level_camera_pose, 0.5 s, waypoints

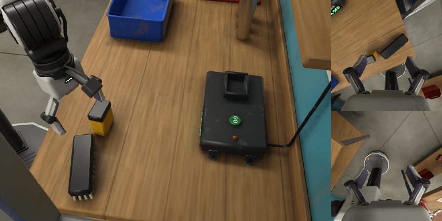R -628 428 100, 0 100 0, -81 0 -59, 96. L -173 504 386, 15 99 -8, -63 3 -78, 96. Camera 726, 1 78 62, 100 -1 0
R343607275500600500419500441096 L457626346515599492437503422096

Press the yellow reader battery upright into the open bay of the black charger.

L451655380539591489473500404096
